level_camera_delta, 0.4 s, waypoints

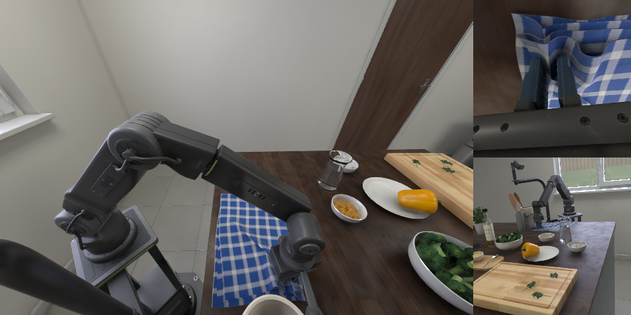R 128 471 151, 0 100 0, -97 0 -24, 14. Camera 492, 0 59 81, 100 0 0

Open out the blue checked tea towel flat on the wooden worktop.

R500500500500500500493
